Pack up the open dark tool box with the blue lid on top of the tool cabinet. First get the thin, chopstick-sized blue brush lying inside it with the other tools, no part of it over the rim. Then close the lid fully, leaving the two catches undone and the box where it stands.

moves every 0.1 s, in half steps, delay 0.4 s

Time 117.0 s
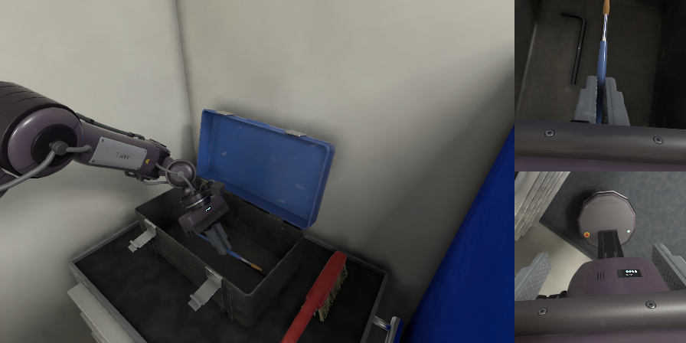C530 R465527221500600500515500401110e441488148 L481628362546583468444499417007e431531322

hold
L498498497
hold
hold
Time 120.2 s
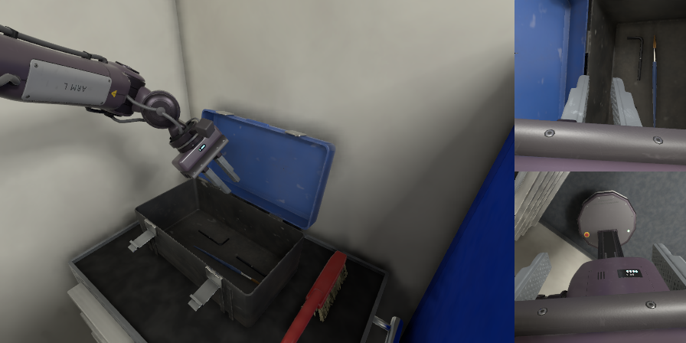C530 R465527221500600500515500401110e441488148 L486581372558582503442543431023e432504299

L505466520512492505540
L508450533519490505540
L511440542522488506540
L514432550526486508540
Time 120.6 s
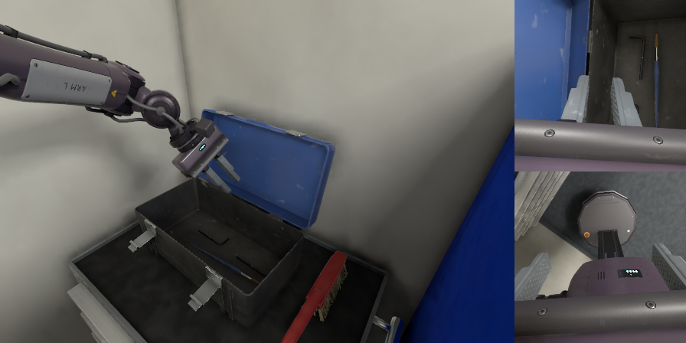C530 R465527222500600500515500401110e441488148 L486581373558582504443544431023e433503298

L514428555528484509540e517498481
L516428558529484506530
L521438562526486505500
L532470565519490505500
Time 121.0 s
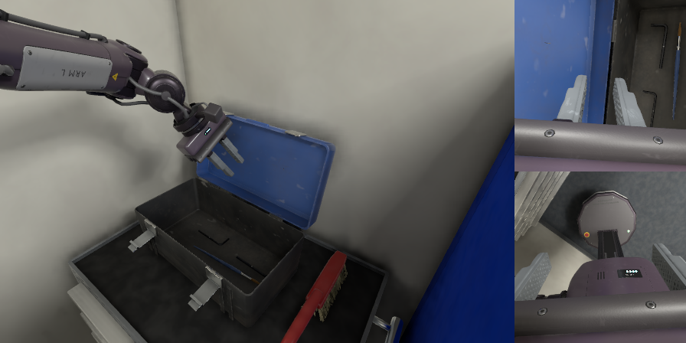C530 R465527221500600500515500401110e441488148 L489570382553582521446552433043e436502293

L542506563511494503500
L542532559
L535542547
L524546532
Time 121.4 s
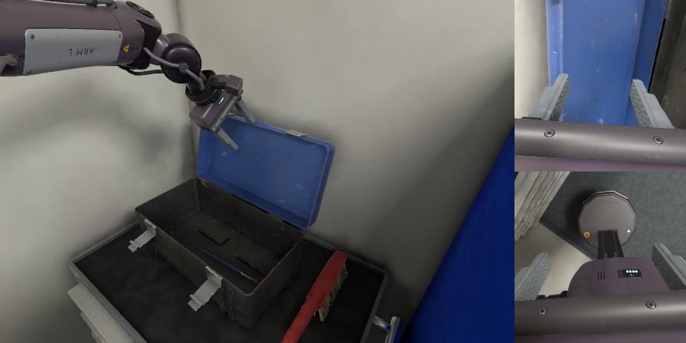C530 R465527221500600500515500401110e441488148 L494556395545578542450562439079e439505294

L519544521
L519552524
L520562525495500503500
L512556516
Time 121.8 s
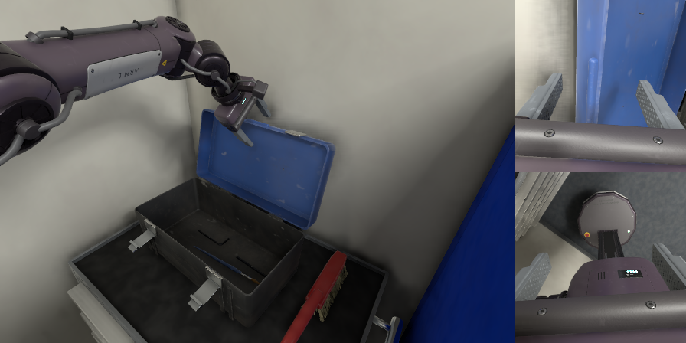C530 R464527222500600500515500401110e441487148 L503564408544577546451564441078e441515305

L504544502
L492522486
L477504469489502504500
L460480449494504501500e493452453
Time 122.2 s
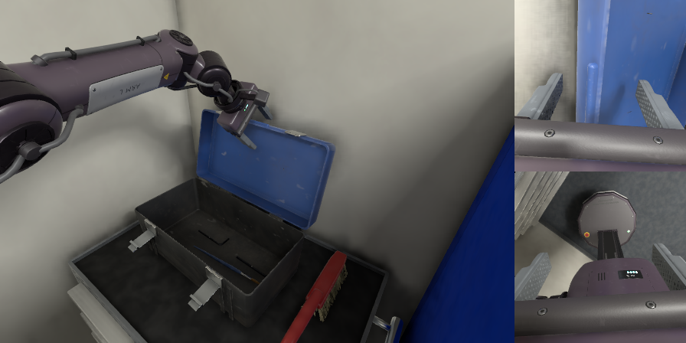C530 R463527219501600501515501401110e441488149 L503565408546574550453568443079e442519307

L440466426497504499500e494444439
L430466418499502498500e498452434
L436474424499500498500e498464438
L447486438499500498500e496472446
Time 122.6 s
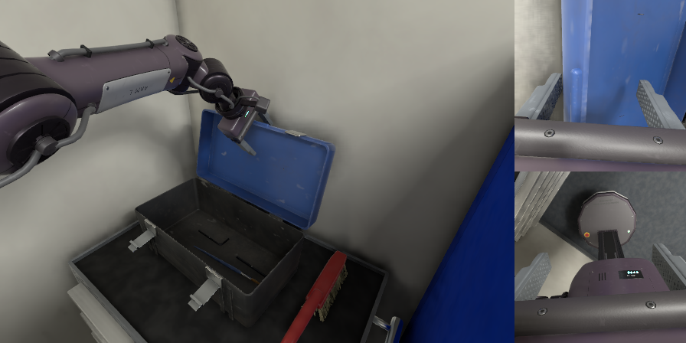C530 R467528224499600499515499401110e441488149 L501567405546576546451565441081e443511299

L458492448499502498500
L462498453499502498500
L458504448501502497500
R496498493 L454516441501502497500
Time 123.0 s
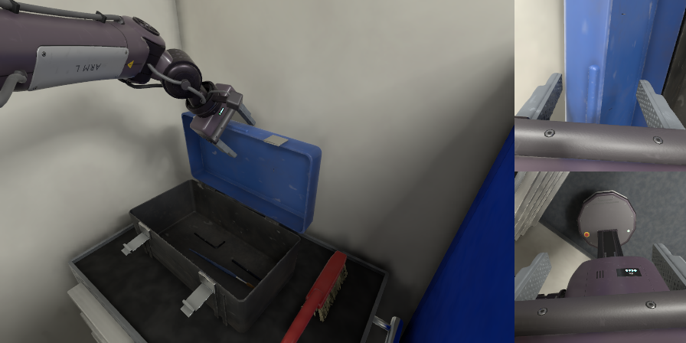C530 R464527220500600500515500401110e441488147 L487561388548575546453566442080e442501283

L454528441501502497500
L457542447501502497500e501496474
R497500499 L460552452501502497500
L462558455499502498500
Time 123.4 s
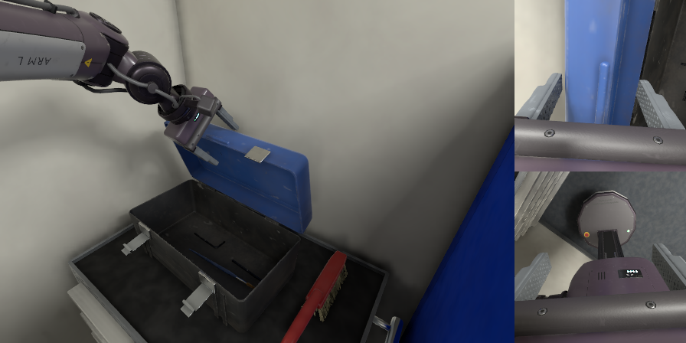C530 R465528222500600500515500401110e441488148 L480562380550574546453567443080e442498272

L467560459498502497500
L469558463501502497500
L472558465501502497500e506506510
L475554470501502497500e504506519
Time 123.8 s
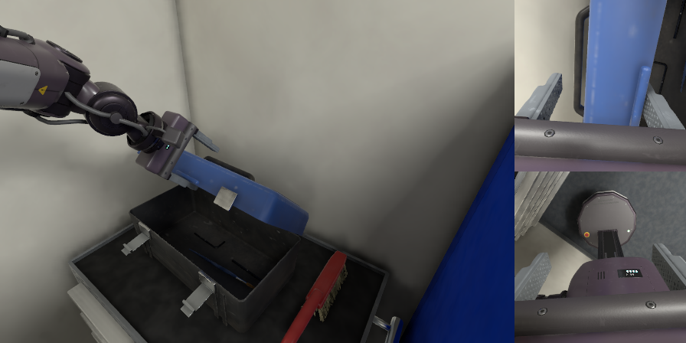C530 R464527221500600500515500401110e441488148 L471573368552572545454568444080e442497267

L480548477e506508522
L485540483
L490532487499500498500
L491528489
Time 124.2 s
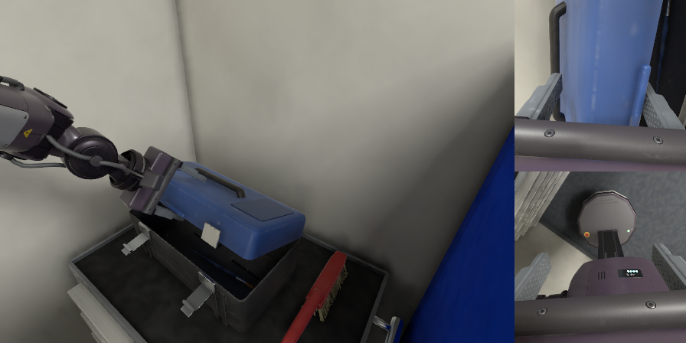C530 R465527222500600500515500401110e441488148 L464588360555571545455570445080e443499269

L495526491500502500500
L498524497498502501496
L499520498
L499518498
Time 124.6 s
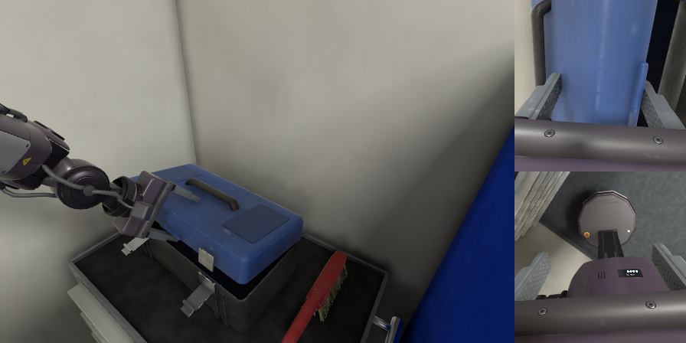C530 R464527221500600500515500401110e441488148 L462595357556569545456571446082e445500273

L498522497495500503500
L499524498
hold
hold
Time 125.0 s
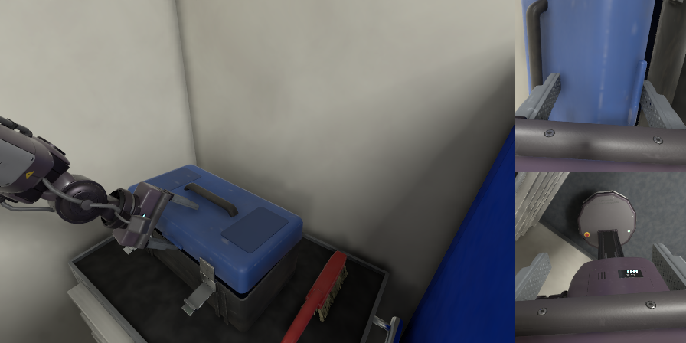C530 R464527221500600500515500401110e441488148 L461598357557568546456573447083e445501275

hold
hold
L499512498493500504510
L498502497493500504503
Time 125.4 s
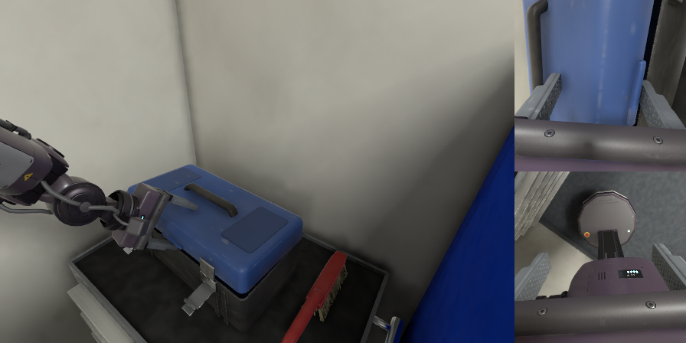C530 R464527221500600500515500401110e441488148 L461598357558567547456573448082e445502276

L492500491
L486498485493500504500e493492492
L485504483
L488510488
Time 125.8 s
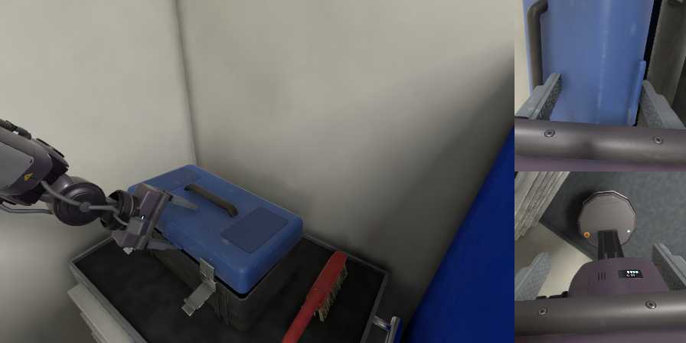C530 R465528222500600500515500401110e441488148 L461598357557568546456573447082e445501275

R496498493 L493514492
L498512497
hold
hold
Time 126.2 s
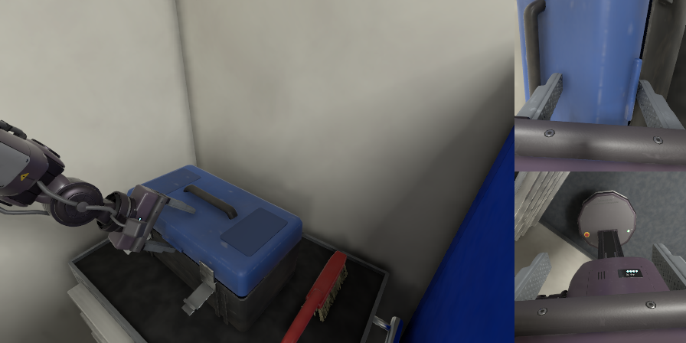C530 R464527222500600500515500401110e441488148 L459600355556569545455571446079e444501275

L499504498
hold
hold
L494500494491500505524
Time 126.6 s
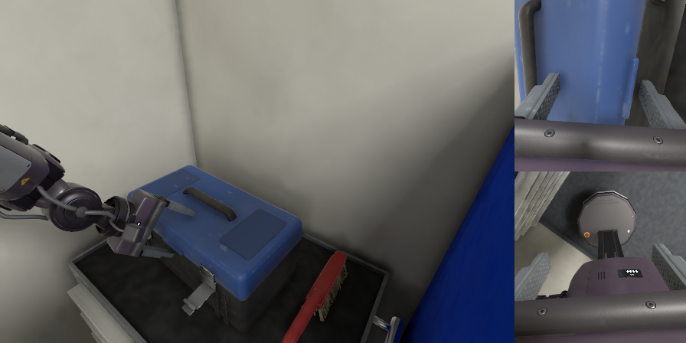C530 R465527221500600500515500401110e441488148 L459601355557569545456571446085e445501276

L493490492486500511500
L492466491485500514500
L494436494487498513500
L497412507492498510500e480478458
L501402521e473476474
L501406537e475482494
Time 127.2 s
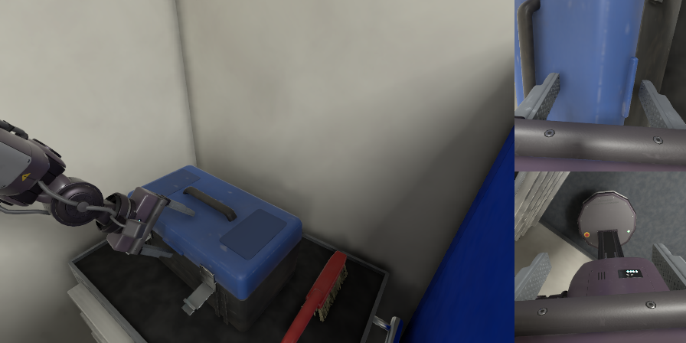C530 R465528222500600500515500401110e441488148 L459598354552576539451564441094e445500272

L502418546501498502500e479488508
R498500501 L503438540
L502456527
L499476510
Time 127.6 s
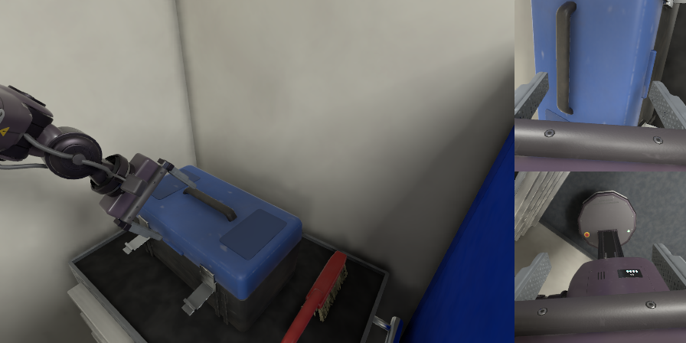C530 R464527221500600500515500401110e441488148 L459578358548579537449560438109e440495265

hold
hold
L498498497
hold
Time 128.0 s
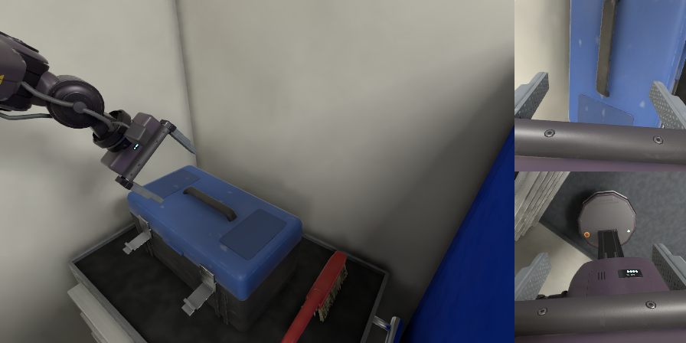C530 R465528222500600500515500401110e441488148 L459568365547580537449559438109e437494267

hold
hold
hold
hold
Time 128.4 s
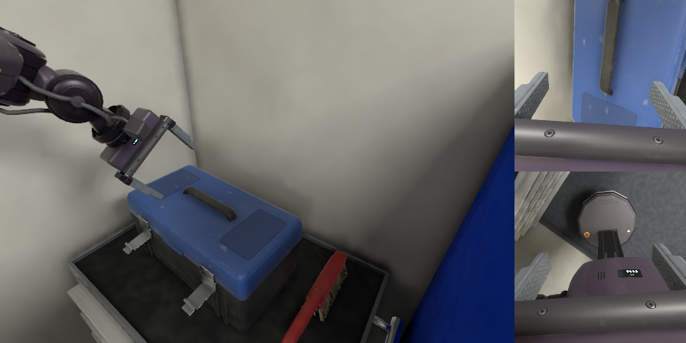C530 R465527221500600500515500401110e441488148 L459568365547580537449559438109e437494267

hold
hold
hold
hold
hold
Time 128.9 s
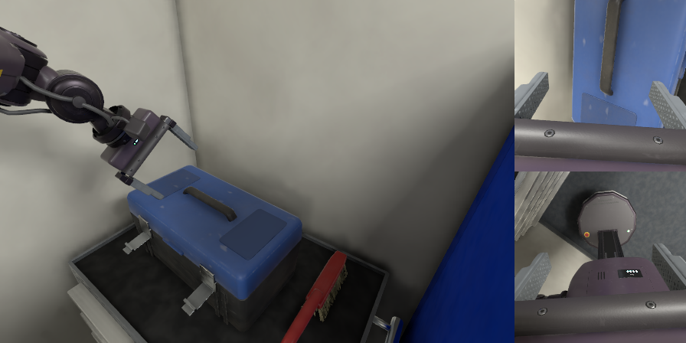C530 R465527221500600500515500401110e441488148 L459568365547580537449559438109e437494267

hold
hold
hold
hold
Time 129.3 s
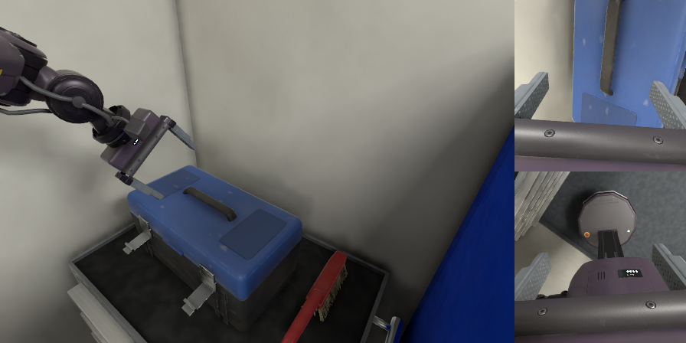C530 R465527222500600500515500401110e441488148 L459568365547580537449559438109e437494267

hold
hold
hold
hold
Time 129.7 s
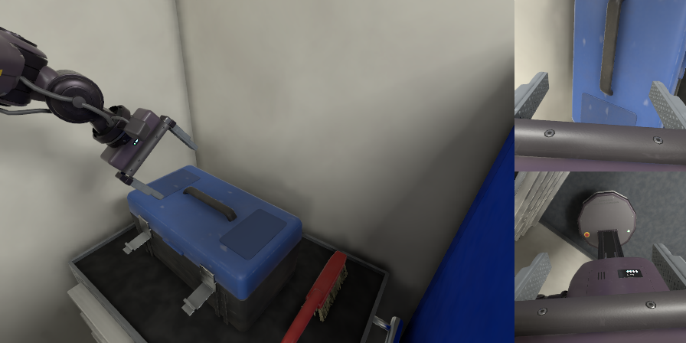C530 R465527222500600500515500401110e441488148 L459568365547580537449559438109e437494267

done
